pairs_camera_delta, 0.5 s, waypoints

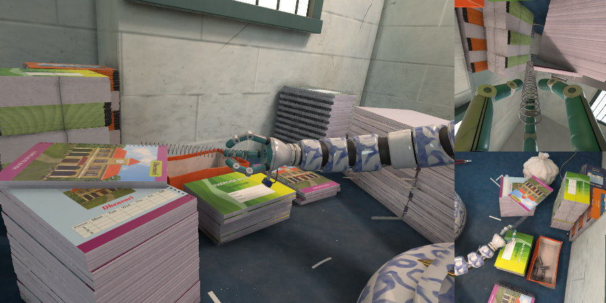R 8 5 743, -98 -3 -20, 20 -2 -98, 30, tips 0 -23 147, 20 12 146, -20 12 146. Camera 480, 9 -94 -33

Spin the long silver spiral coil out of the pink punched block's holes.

position x=+1 y=-9 z=-3 rotation rx=+11.4 ry=+0.5 rz=+2.1 grip=-25 thumb thumb_x=+0 thumb_y=+12 thumb_z=-4 index index_x=-13 index_y=-8 index_z=-5 middle middle_x=+13 middle_y=-7 middle_z=-5
